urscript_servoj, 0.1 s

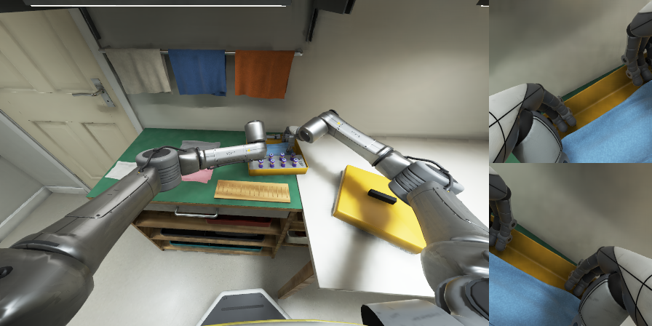R joints 49 50 -41 78 -135 52 -142, 777 -263 28, 17 10 -98, 99 -4 16, 52, tips 13 15 134, 25 83 135, 6 84 135, -11 84 131. L joints 70 12 -76 69 26 -64 86, 776 -118 28, 15 -11 -98, -99 0 -15, 57, tips 12 -12 134, 25 -86 136, 6 -85 135, -12 -86 131. Torso joints 664. Base. Head -4 45. Camera 137 -7 564, 70 -4 -72, -6 -100 0
servoj([0.8555, 0.8716, -0.7162, 1.3557, -2.3548, 0.9059, -2.4715]) # right
rq_move(127) # right
set_thumb([0.013, 0.015, 0.134]) # right
set_index([0.025, 0.083, 0.135]) # right
set_middle([0.006, 0.084, 0.135]) # right
set_ring([-0.011, 0.084, 0.131]) # right
servoj([1.2294, 0.2073, -1.3291, 1.1957, 0.4572, -1.1146, 1.5030]) # left
rq_move(115) # left
set_thumb([0.012, -0.012, 0.134]) # left
set_index([0.025, -0.086, 0.136]) # left
set_middle([0.006, -0.085, 0.135]) # left
set_ring([-0.012, -0.086, 0.131]) # left
set_torso([0.664])
set_base([0.000, 0.000, 0.0000])
set_head([-0.0641, 0.7923])

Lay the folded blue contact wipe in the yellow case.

servoj([0.8500, 0.8740, -0.7168, 1.3614, -2.3582, 0.9034, -2.4681]) # right
rq_move(110) # right
set_thumb([0.012, 0.011, 0.134]) # right
set_index([0.025, 0.085, 0.135]) # right
set_middle([0.006, 0.086, 0.135]) # right
set_ring([-0.011, 0.086, 0.131]) # right
servoj([1.2268, 0.2055, -1.3298, 1.2021, 0.4532, -1.1213, 1.5069]) # left
rq_move(90) # left
set_thumb([0.011, -0.005, 0.133]) # left
set_index([0.025, -0.091, 0.136]) # left
set_middle([0.006, -0.090, 0.135]) # left
set_ring([-0.012, -0.091, 0.131]) # left
